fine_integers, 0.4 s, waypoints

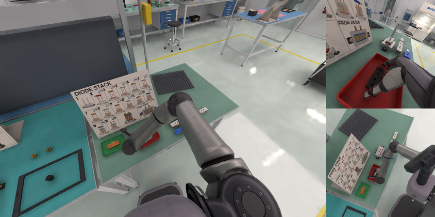R 452 -13 15, 45 11 -88, 23 -97 0, 55, tips 13 -7 104, 13 86 105, 6 36 61, -9 34 54. Base. Head -18 52. Camera 122 -24 673, 58 -19 -79, -31 -95 0
45240,-1346,1526,-29731,-3425,-7350,5531,1267,-679,10440,1251,8627,10474,570,3597,6061,-863,3374,5373,0,0,0,-3146,9080

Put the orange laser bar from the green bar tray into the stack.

45214,-1359,3366,-29729,-3422,-7352,5537,1269,-691,10462,1250,8584,10502,570,3652,6228,-863,3354,5552,3,-1,-1,-3142,9053
